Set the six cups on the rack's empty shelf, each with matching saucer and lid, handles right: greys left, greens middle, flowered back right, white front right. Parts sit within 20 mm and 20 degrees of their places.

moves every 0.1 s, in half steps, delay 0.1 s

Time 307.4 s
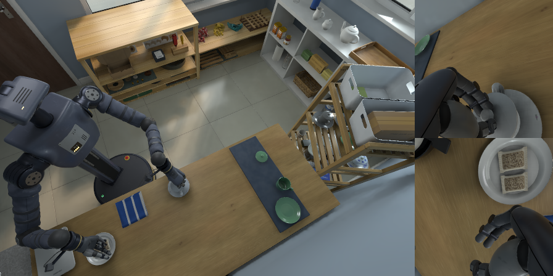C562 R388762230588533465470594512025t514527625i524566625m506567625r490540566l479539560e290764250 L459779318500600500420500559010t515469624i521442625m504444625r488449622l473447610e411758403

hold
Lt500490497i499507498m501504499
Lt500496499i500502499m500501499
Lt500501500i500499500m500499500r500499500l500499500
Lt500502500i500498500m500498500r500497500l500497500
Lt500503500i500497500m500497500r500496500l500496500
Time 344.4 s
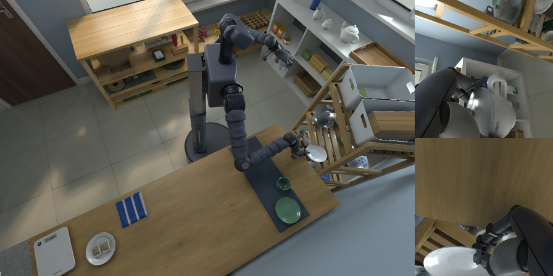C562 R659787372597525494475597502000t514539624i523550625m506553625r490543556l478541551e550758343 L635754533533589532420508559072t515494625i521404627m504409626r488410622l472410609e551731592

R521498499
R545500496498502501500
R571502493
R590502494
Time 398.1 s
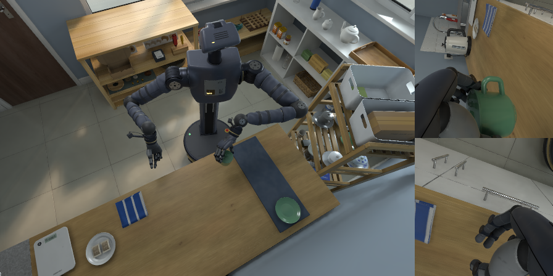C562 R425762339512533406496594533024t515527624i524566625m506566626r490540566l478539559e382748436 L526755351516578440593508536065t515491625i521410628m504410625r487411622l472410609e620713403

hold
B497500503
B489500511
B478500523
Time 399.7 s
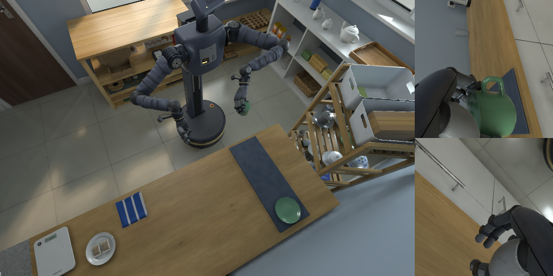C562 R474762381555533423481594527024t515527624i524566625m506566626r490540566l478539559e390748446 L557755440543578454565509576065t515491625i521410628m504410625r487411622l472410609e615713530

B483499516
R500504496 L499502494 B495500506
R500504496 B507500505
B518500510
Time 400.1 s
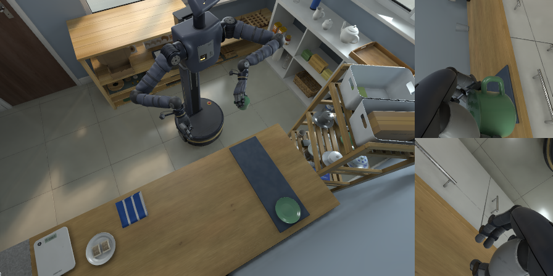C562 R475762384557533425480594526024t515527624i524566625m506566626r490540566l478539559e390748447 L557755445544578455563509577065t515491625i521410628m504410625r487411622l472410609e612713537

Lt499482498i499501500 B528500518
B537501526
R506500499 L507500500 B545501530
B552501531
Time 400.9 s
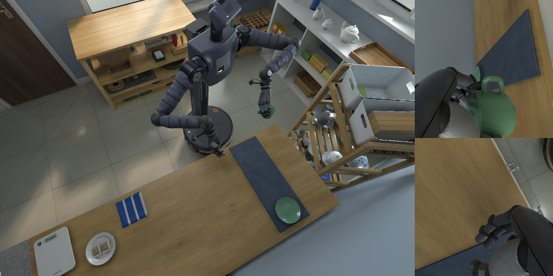C562 R531762353569533435476594523024t515527624i524566625m506566626r490540566l478539559e437748401 L602755427551578464549509587065t515491625i520410627m504411625r487411622l472410609e641713527

B566503538
B563502534
B559502531
B553502530
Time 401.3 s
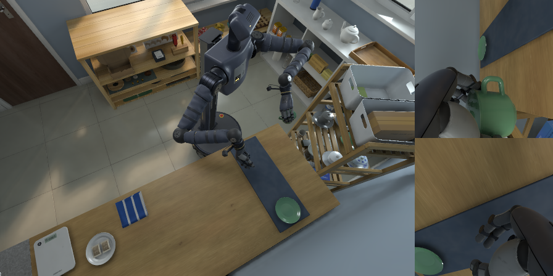C562 R566762340575533442474594520024t515527624i524566625m506566626r490540566l478539559e463748381 L629755420554578469540509591065t515491625i520410627m504411625r487411622l472410609e655713524

B546502526
B538501519
L495496503 B528501514
R492498503 L493496500 B518501509
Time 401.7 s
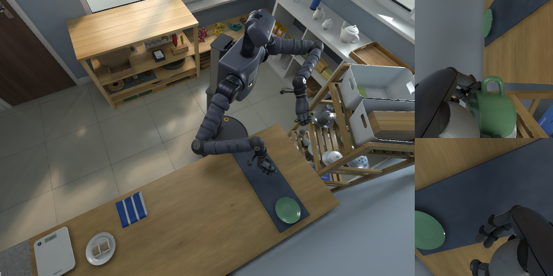C562 R594762332579533448472594518024t515527624i524566625m506566626r490540566l478539559e490748364 L650756417556578473533509594065t515491625i520410627m504411625r487411622l472410609e670713523

B508501504
hold
hold
R498498501
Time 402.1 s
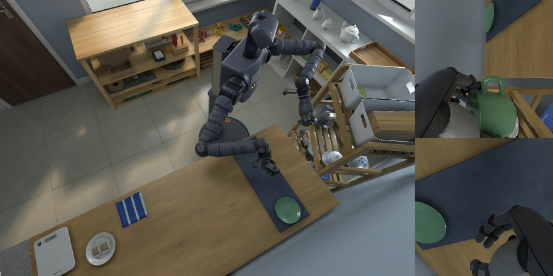C562 R597762331580533449472594518024t515527624i524566625m506566626r490540566l478539559e495748361 L653755417556578474532509594065t515491625i520410627m504411625r487411622l472410609e673713522

hold
hold
hold
hold
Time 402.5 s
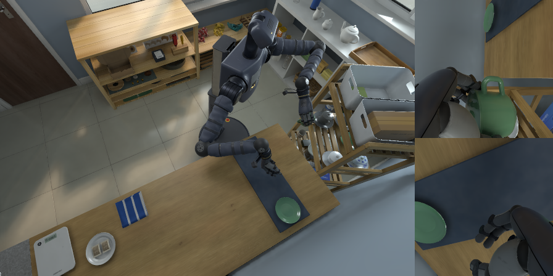C562 R597762331580533449472594518024t515527624i524566625m506566626r490540566l478539559e495748361 L653755417556578474532509594065t515491625i520410627m504411625r487411622l472410609e673713522

R498504482503496508500 B500500500
R500510458507494515500 Lt498482498i501501500
R499512434511490521500
R498510417513486529500
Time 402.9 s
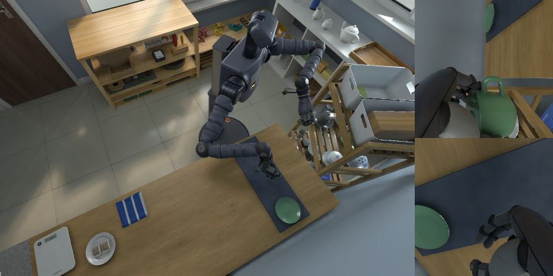C562 R597764323578544455462590521024t515527624i524566625m506566626r490540566l478539559e499744356 L653755417557578474532509594065t515491625i521410627m504411625r487411622l472410609e673713522

R497506408515486531500
R497506412515486531500
R500518427513486532500
R502534438513486532500
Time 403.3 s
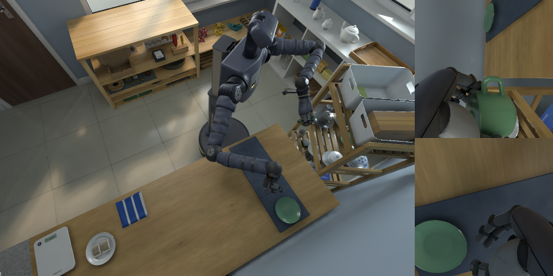C562 R596768304569566469439575524024t515527624i524566625m506566626r490540566l478539559e514739349 L653755417557578474532509594065t515491625i521410627m504411625r487411622l472410609e673713522

R502548447513486532500
R500552455513488532500
R499544465511490526500
R501532476506494517500
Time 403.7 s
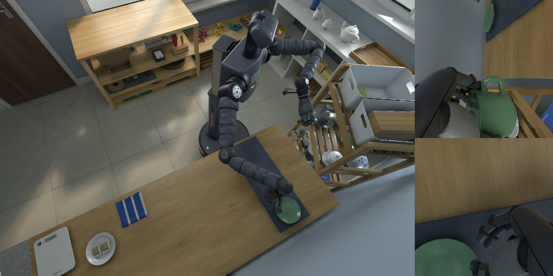C562 R596778296556581483423559524024t515527624i524566625m506566626r490540566l478539559e527739347 L653755417557578474532509594065t515491625i521410627m504411625r487411622l472410609e673713522

R502518487501496509500
hold
hold
R498498501500502500500
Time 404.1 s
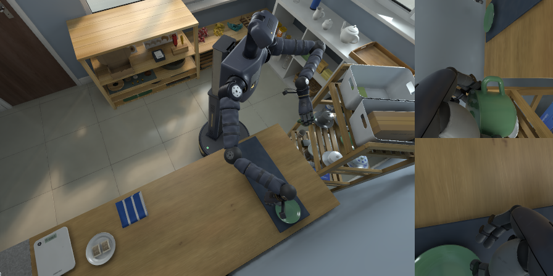C562 R596781293551585486419553523024t515527624i524566625m506566626r490540566l478539559e534738347 L653755417557578474532509594065t515491625i521410627m504411625r487411622l472410609e673713522

hold
R501502502
R506512499
R512526497
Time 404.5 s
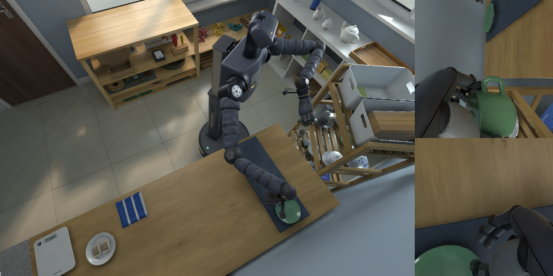C562 R596782293551585485419553524024t515527624i524566625m506566626r490540566l478539559e534738347 L653755417557578474532509594065t515491625i521410627m504411625r487411622l472410609e673713522

R518538496
R523546495
R524534492
R524518492
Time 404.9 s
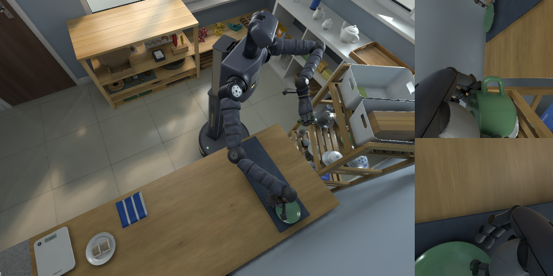C562 R601790292551585486419553524024t515527624i524566625m506566626r490540566l478539559e539740348 L653755417557578474532509594065t515491625i521410627m504411625r487411622l472410609e673713522

R518506496
R511502498
R506500499
hold
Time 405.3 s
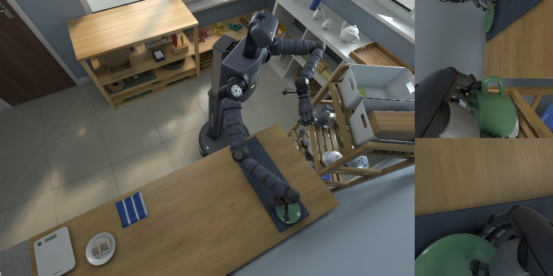C562 R604792291551585485419553524024t515527624i524566625m506566626r490540566l478539559e545739349 L653755417557578474532509594065t515491625i521410627m504411625r487411622l472410609e673713522

R500500500
hold
Rt500504500i500497500m500496500
Rt500505500i500496500m500495500
Ri500496500m500494500
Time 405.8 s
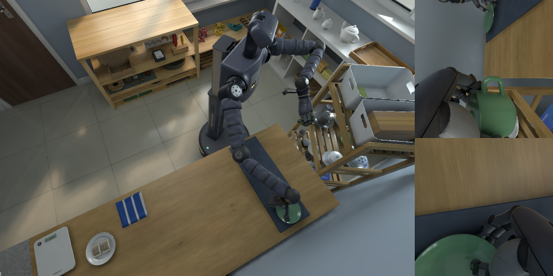C562 R604792291551585485419553524020t515529624i524565625m506564626r490540566l478539559e545739349 L653755417557578474532509594065t515491625i521410627m504411625r487411622l472410609e673713522

Rt500504500i500496500m500499499
Rt500504500i500496500
Rt500504500i500495500
Rt500504500i499500500
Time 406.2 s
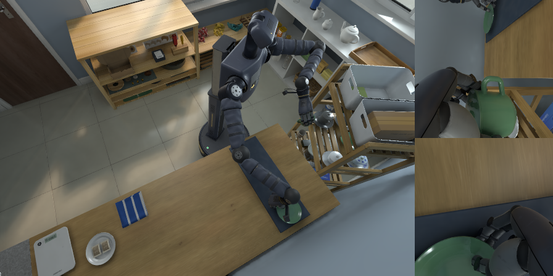C562 R604792291551585485419553524011t515535624i524560626m506562625r490540566l478539559e545739349 L653755417557578474532509594065t515491625i521410627m504411625r487411622l472410609e673713522

Rt500504500i500501500
Rt500504500
Rt500504500m500501501
Rt500504500
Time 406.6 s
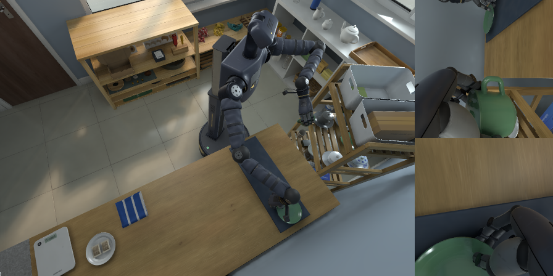C562 R604792291551585485419553524008t515539624i524561626m506563625r490540566l478539559e545739349 L653755417557578474532509594065t515491625i521410627m504411625r487411622l472410609e673713522

Rt500501499i499497499m500499500
Rt500507497i499494498m500496498r500500498l501500499
Rt501514494i498490497m500492497r500500497l501500497
Rt502519491i498489496m500491496
